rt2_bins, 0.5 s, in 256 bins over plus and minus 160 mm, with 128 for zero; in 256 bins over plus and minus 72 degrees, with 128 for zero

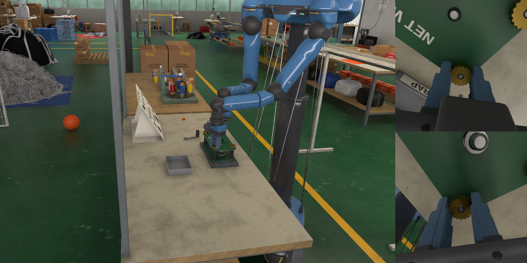R 356 -152 909, 0 0 -100, 65 -76 0, 27. L 547 -18 912, 0 -1 -100, 0 100 -1, 27. Base. Camera 1689 1078 1621, -63 -68 -37, -74 67 3

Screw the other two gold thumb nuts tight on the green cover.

0 128 128 128 128 128 128 141 128 128 128 128 128 127 141 128 128 128
